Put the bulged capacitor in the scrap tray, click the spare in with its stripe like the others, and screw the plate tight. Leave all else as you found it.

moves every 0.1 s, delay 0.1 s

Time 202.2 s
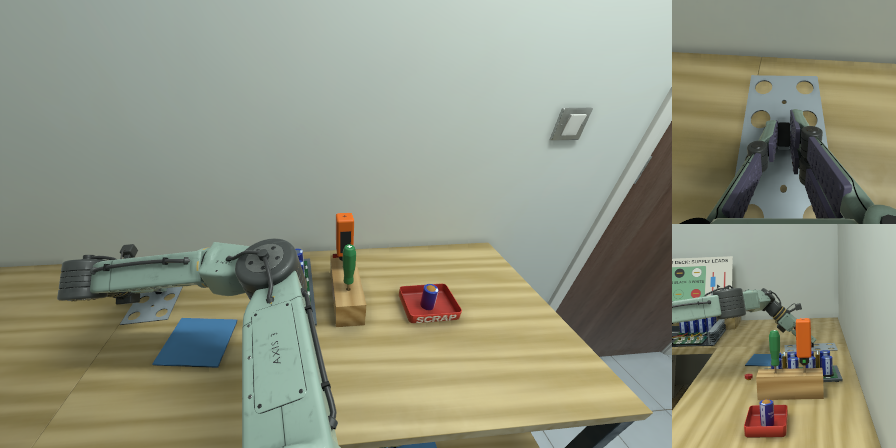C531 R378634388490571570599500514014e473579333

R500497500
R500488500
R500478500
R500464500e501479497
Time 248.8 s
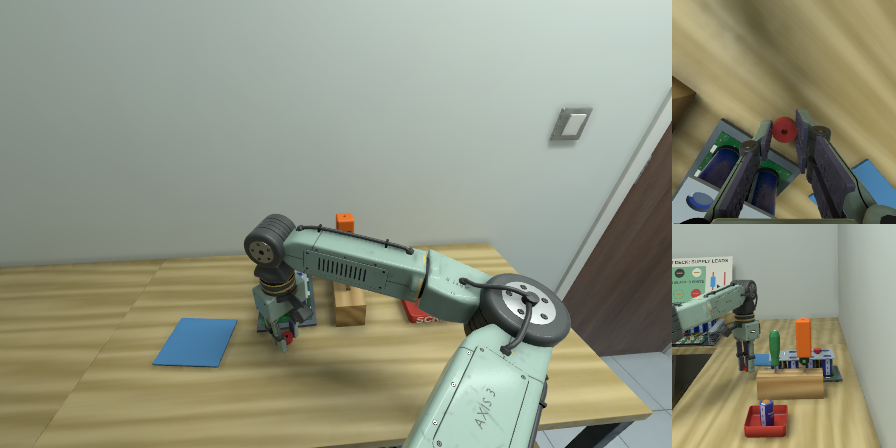C531 R472629344500600500435500424026e555577309

R500470500500448500500e496480499
R500470503500447499500e496471497
R499473507500448500500e494477499
R497480515500447500500e491484503
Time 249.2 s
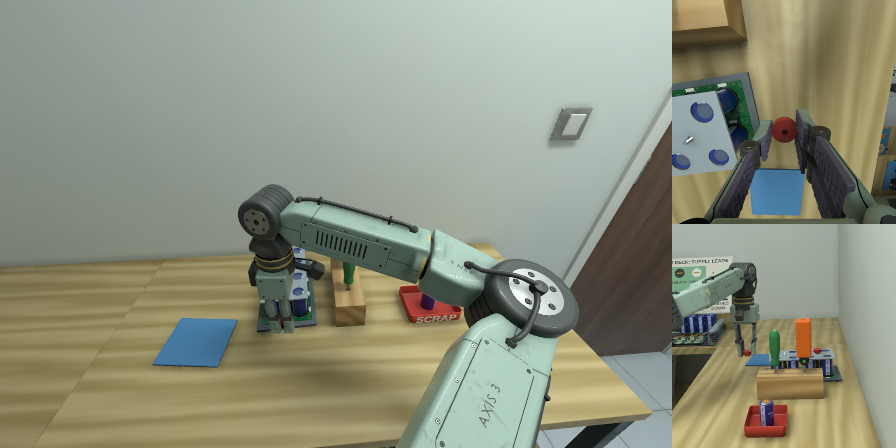C531 R472615345500600500508500400026e553569309

R496489524500448500500e488492508
R495496529500448500500e486503513
R495500530500448500500e486501512
R495501531501447500500e485496510
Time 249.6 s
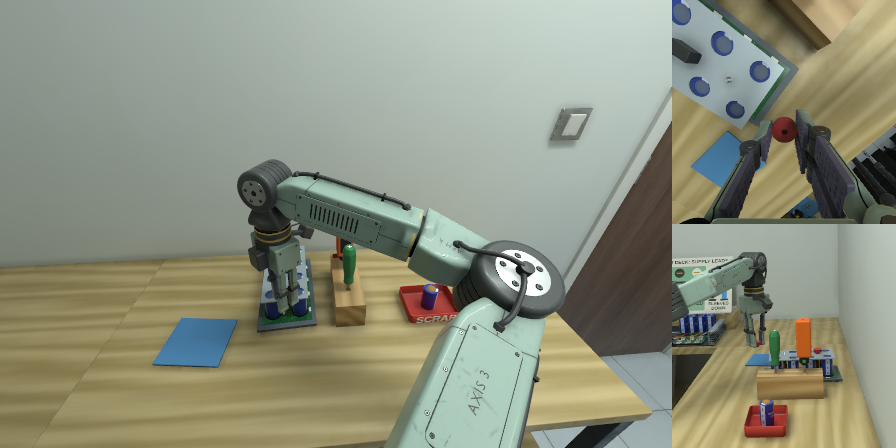C531 R470609354500600499576500435026e548566312

R495500530501448500500e485501511
R495500531501447500500e484510514
R496502529501448500500e485512513
R497509522501447500500e488514511
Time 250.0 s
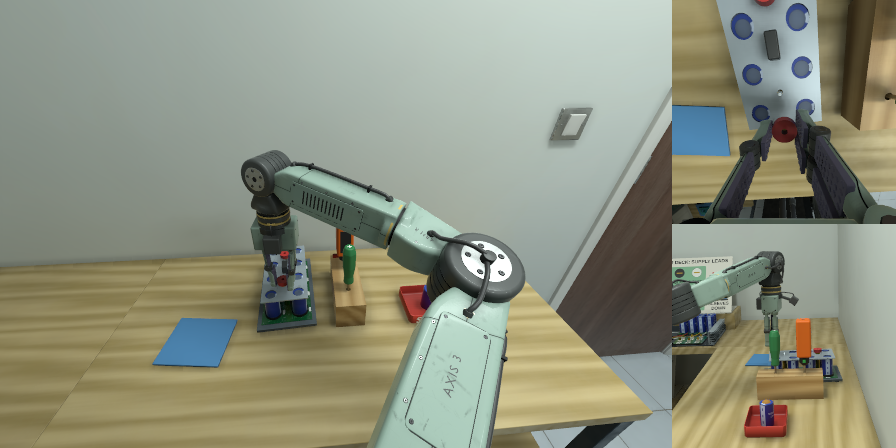C531 R468609367500600499600500508026e541567318

R498515514501450500500e494515507
R499512507501469500500
R500504502500489500500
hold
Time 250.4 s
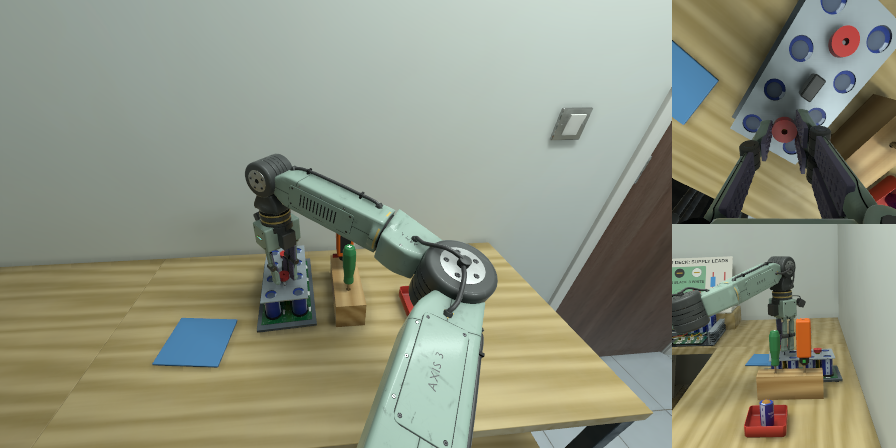C531 R467614374500600500574500567026e538573321

hold
R500501499
R500503498
R500504498
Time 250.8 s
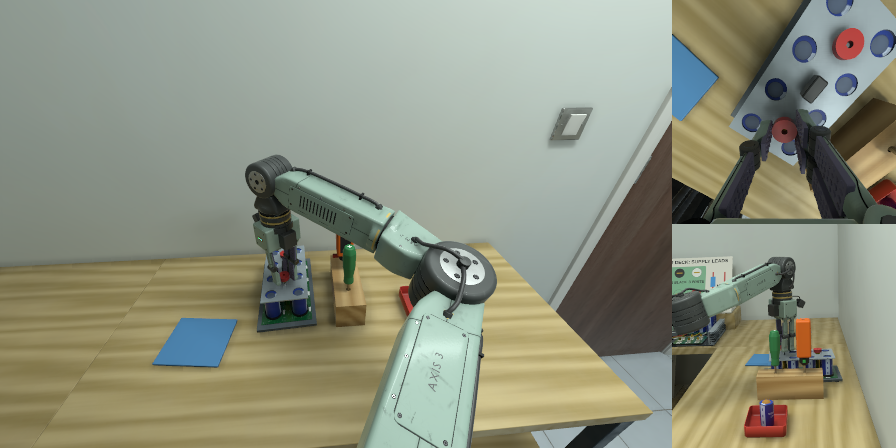C531 R467614374500600500573500569026e538573322

R500505499
R500506500
R500507500
hold
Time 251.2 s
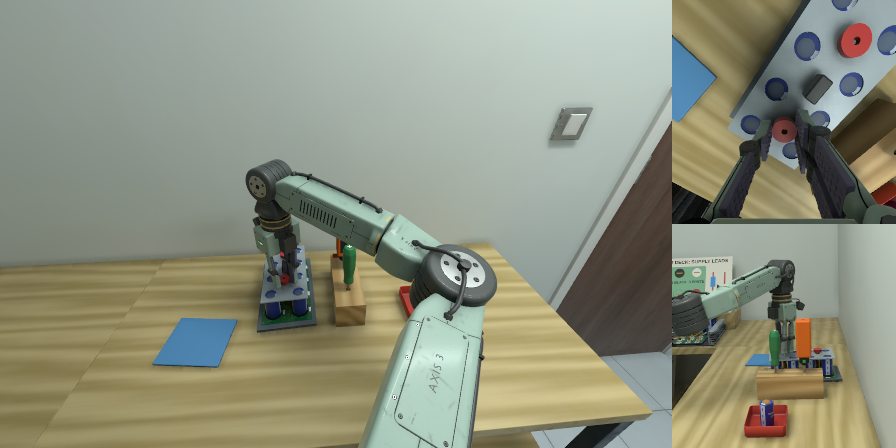C531 R467617374500600500573500569026e538574321

hold
R500502500500523500500e501497499
R500502500500546500500
R500502500500554500500e501493498
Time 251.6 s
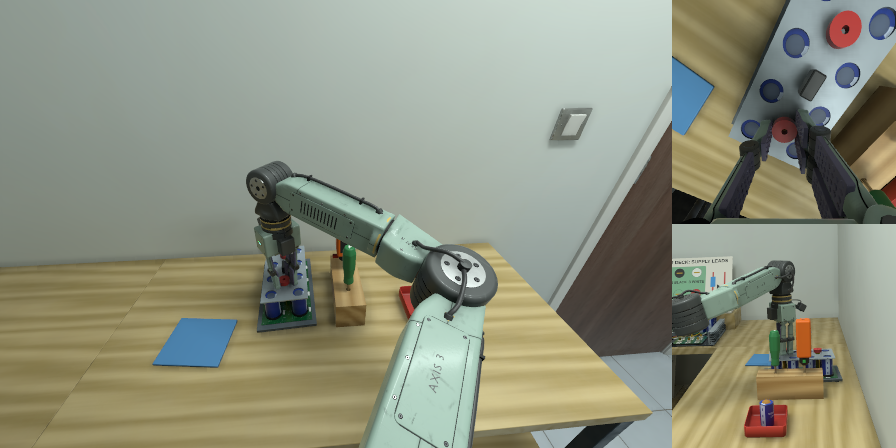C531 R467617374500600500586500550026e538574321

R500502500500555500500
R500502500500555500500e501493498
R500502500500554500500
R501502500500555500500e501490497
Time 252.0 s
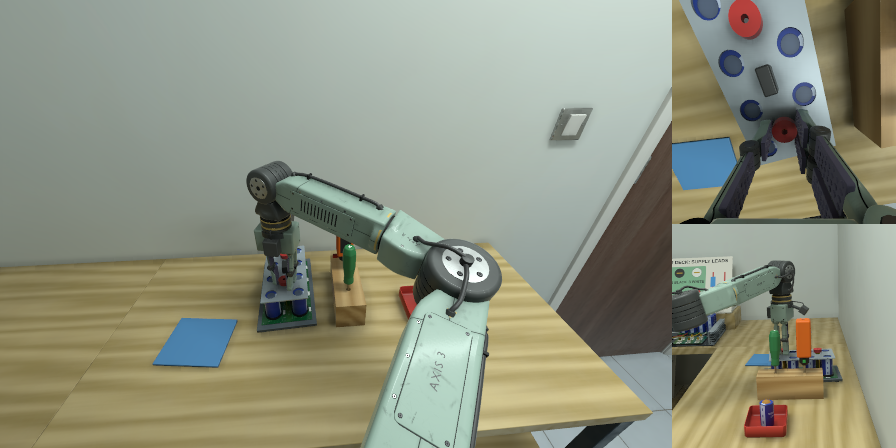C531 R467617374500600500596500472026e539571321

R501502500500555500500
R501502500500554499500e500492498
R501502500500555499500
R501502499500556500500e500490497
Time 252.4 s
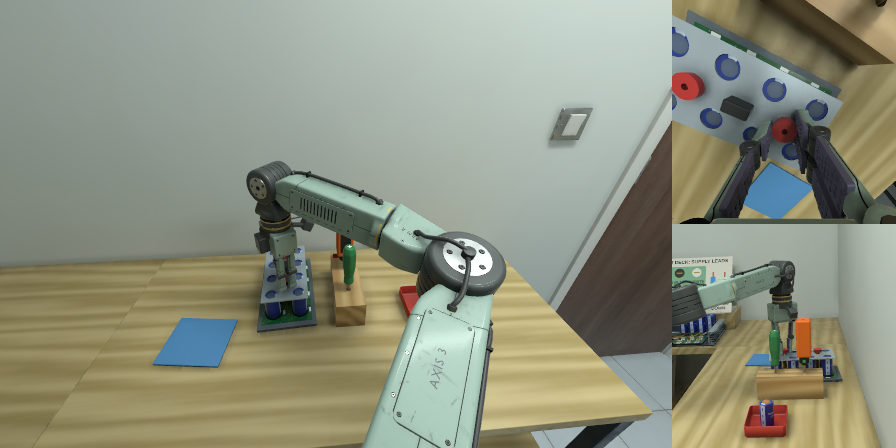C531 R467617374500600500545500411026e539568320

R501502499500556500500
R501502499500555500500e499488497
R501502499500556500500
R501502499500556500500e498487497
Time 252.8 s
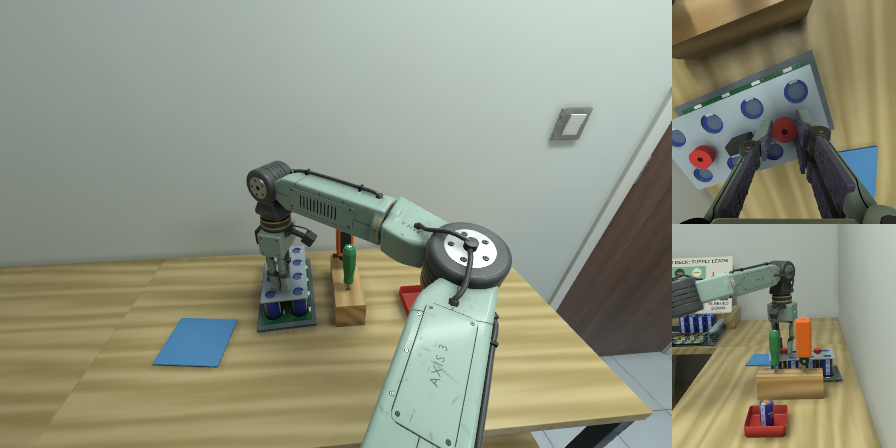C531 R467617374500600500465500406026e539563319

R501502498499555500500
R500502498499555500500
R500502498499554500500e500500500
R500502498499555500500
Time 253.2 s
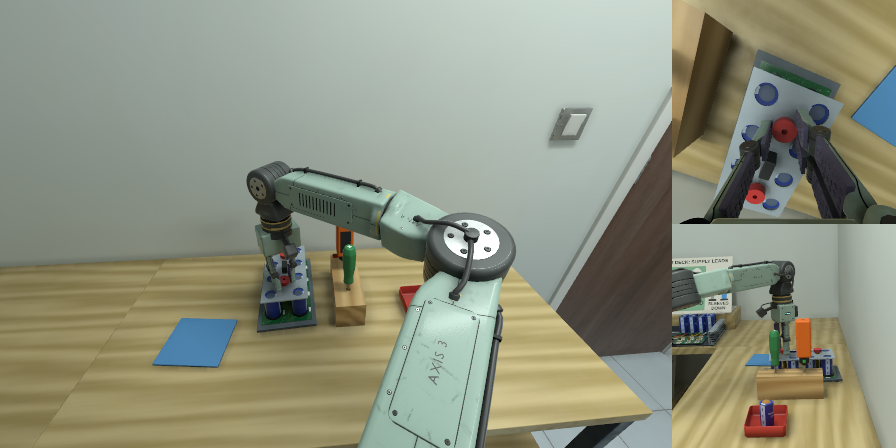C531 R467617374500600501405500470026e538559317

R500502498499556500500
R500502498499556500500e501502500
R500502498500556500500
R499502499500556500500
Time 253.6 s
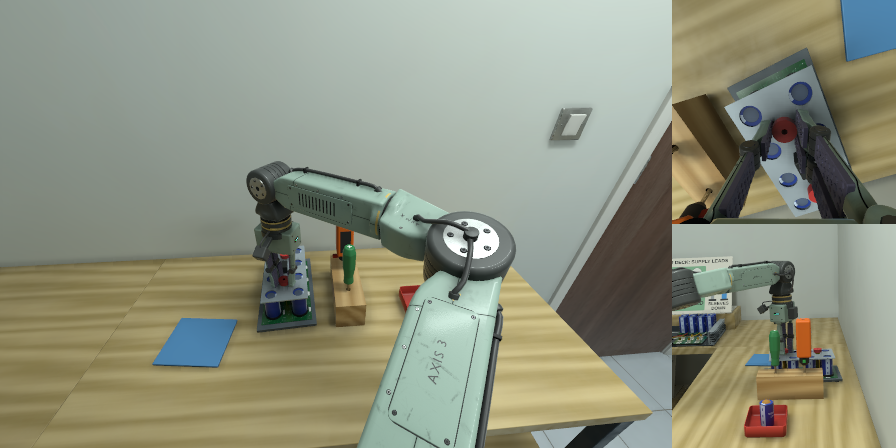C531 R468617374500600500409500541026e538558317

R499502499499555501500e501504501
R499502499500554501500
R499502499500555500500
R499502499500555500500e498490497
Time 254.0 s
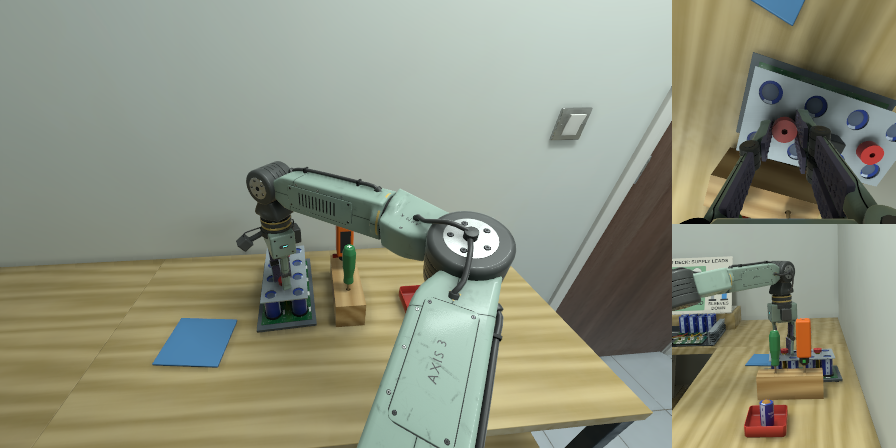C531 R467617374500600500468500595026e538558317

R499502500500551501510
R499502500500534500509
R500502500500515500500e498494498
hold
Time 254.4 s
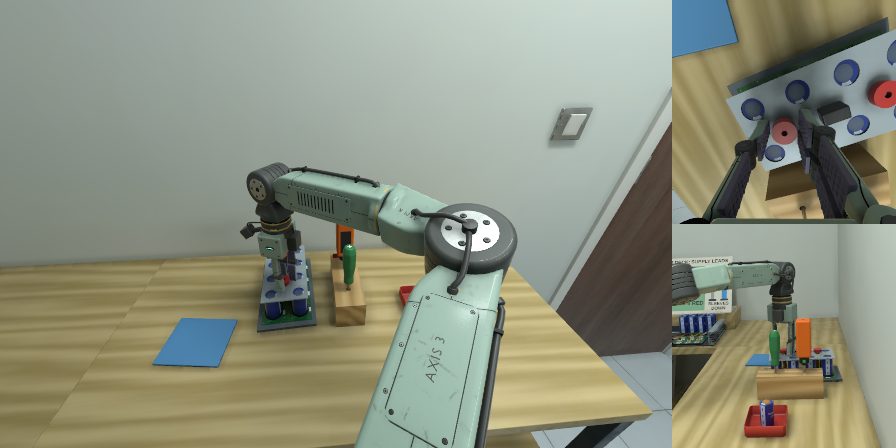C531 R467618374500600500527500596035e537555316

R500499500
hold
hold
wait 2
R500500500500478500500
